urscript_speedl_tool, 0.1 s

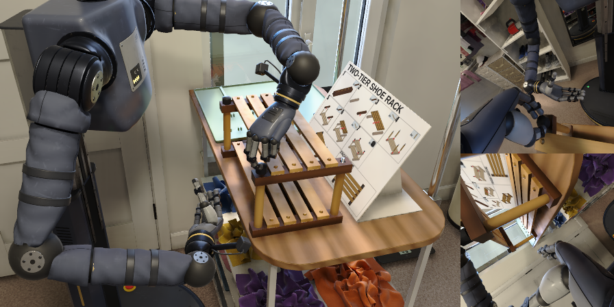R -64 677 884, -20 -56 80, 32 74 60, 96, tips 15 -12 123, 21 106 124, 4 106 125, -13 107 122, -28 104 102. L 67 586 874, 0 100 1, 71 -1 70, 18, tips 14 -30 124, 24 -63 125, 6 -63 125, -10 -40 66, -22 -39 60. Base. Camera 806, 0 55 84, 100 1 0

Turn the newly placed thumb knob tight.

speedl(in_tool([0.000, 0.000, 0.000, 0.00, 0.00, 0.00]), a=5) # right
rq_move(0) # right
set_thumb([0.000, 0.000, 0.000]) # right
set_index([0.000, 0.000, 0.000]) # right
set_middle([0.000, 0.000, 0.000]) # right
set_ring([0.000, 0.000, 0.000]) # right
set_little([0.000, 0.000, 0.000]) # right
speedl(in_tool([0.002, -0.007, 0.000, 0.02, 0.04, -1.66]), a=5) # left
rq_move(208) # left
set_thumb([0.000, 0.000, 0.000]) # left
set_index([0.000, 0.000, 0.000]) # left
set_middle([0.010, 0.000, 0.000]) # left
set_ring([0.000, 0.000, 0.000]) # left
set_little([0.000, 0.000, 0.000]) # left
set_base([0.000, 0.000, 0.00])
